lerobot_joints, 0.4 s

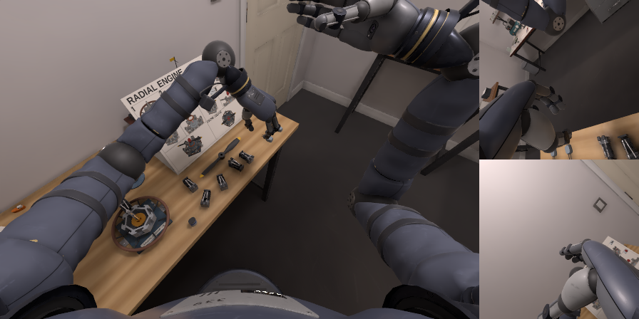R joints 42 13 8 127 76 -80 81, 455 -95 530, -11 99 5, 99 11 5, 96, tips 15 -12 123, 21 106 124, 4 106 125, -13 107 122, -28 104 102. L joints 60 8 -47 80 79 -91 -61, 527 -56 205, 16 -7 -98, 43 90 0, 33, tips 15 -23 124, 24 -71 125, 6 -71 125, -10 -40 66, -21 -39 59. Torso joints 744. Base. Head 0 54. Camera 123 1 625, 58 0 -81, 0 -100 0
{"right_j1.pos": 42.3, "right_j2.pos": 12.6, "right_j3.pos": 8.5, "right_j4.pos": 126.9, "right_j5.pos": 75.6, "right_j6.pos": -80.3, "right_j7.pos": 81.3, "right_grip.pos": 100, "right_thumb_x.pos": 14.9, "right_thumb_y.pos": -12.1, "right_thumb_z.pos": 123.1, "right_index_x.pos": 21.1, "right_index_y.pos": 105.7, "right_index_z.pos": 124.2, "right_middle_x.pos": 3.9, "right_middle_y.pos": 106.3, "right_middle_z.pos": 125.3, "right_ring_x.pos": -12.6, "right_ring_y.pos": 106.7, "right_ring_z.pos": 121.6, "right_little_x.pos": -28.2, "right_little_y.pos": 104.4, "right_little_z.pos": 102.2, "left_j1.pos": 60.4, "left_j2.pos": 7.7, "left_j3.pos": -47.2, "left_j4.pos": 79.7, "left_j5.pos": 78.9, "left_j6.pos": -90.6, "left_j7.pos": -61.3, "left_grip.pos": 34, "left_thumb_x.pos": 14.5, "left_thumb_y.pos": -22.6, "left_thumb_z.pos": 124.1, "left_index_x.pos": 23.6, "left_index_y.pos": -70.5, "left_index_z.pos": 125.3, "left_middle_x.pos": 6.5, "left_middle_y.pos": -70.9, "left_middle_z.pos": 125.5, "left_ring_x.pos": -9.7, "left_ring_y.pos": -40.0, "left_ring_z.pos": 65.8, "left_little_x.pos": -21.0, "left_little_y.pos": -39.2, "left_little_z.pos": 59.2, "t1.pos": 743.8, "forward.pos": 0.0, "left.pos": 0.0, "turn_left.pos": 0.0, "pan.pos": 0.0, "tilt.pos": 54.5}

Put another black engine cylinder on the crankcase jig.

{"right_j1.pos": 42.3, "right_j2.pos": 12.6, "right_j3.pos": 8.4, "right_j4.pos": 126.9, "right_j5.pos": 75.5, "right_j6.pos": -80.3, "right_j7.pos": 81.2, "right_grip.pos": 100, "right_thumb_x.pos": 14.9, "right_thumb_y.pos": -12.0, "right_thumb_z.pos": 123.1, "right_index_x.pos": 21.1, "right_index_y.pos": 105.6, "right_index_z.pos": 124.3, "right_middle_x.pos": 3.9, "right_middle_y.pos": 106.3, "right_middle_z.pos": 125.3, "right_ring_x.pos": -12.6, "right_ring_y.pos": 106.7, "right_ring_z.pos": 121.6, "right_little_x.pos": -28.2, "right_little_y.pos": 104.3, "right_little_z.pos": 102.2, "left_j1.pos": 60.4, "left_j2.pos": 7.6, "left_j3.pos": -47.3, "left_j4.pos": 79.5, "left_j5.pos": 78.8, "left_j6.pos": -90.6, "left_j7.pos": -61.3, "left_grip.pos": 34, "left_thumb_x.pos": 14.7, "left_thumb_y.pos": -23.4, "left_thumb_z.pos": 124.2, "left_index_x.pos": 23.6, "left_index_y.pos": -70.6, "left_index_z.pos": 125.3, "left_middle_x.pos": 6.4, "left_middle_y.pos": -71.0, "left_middle_z.pos": 125.5, "left_ring_x.pos": -9.7, "left_ring_y.pos": -40.0, "left_ring_z.pos": 65.7, "left_little_x.pos": -21.2, "left_little_y.pos": -39.2, "left_little_z.pos": 59.1, "t1.pos": 743.8, "forward.pos": -52.6, "left.pos": -5.3, "turn_left.pos": 11.9, "pan.pos": 0.1, "tilt.pos": 54.5}
